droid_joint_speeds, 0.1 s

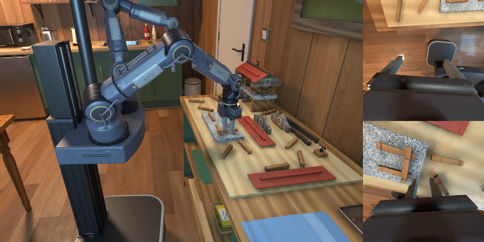R joints -16 60 2 72 -26 57 4, 564 -41 84, 0 0 -100, 49 -87 0, 32. L joints 6 -7 -4 113 -21 72 -3, 317 331 284, 0 0 -100, 0 -100 0, 110. Torso joints 538. Base. Camera 345 -1008 610, 1 90 -44, 100 -2 -1

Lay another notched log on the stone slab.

[0.24, -0.16, 0.11, 0.21, -0.15, -0.06, -0.72, 0.71, 0.00, 0.00, 0.00, 0.00, 0.00, 0.00, 0.00, 0.00, 0.000, 0.000, 0.000, 0.00]
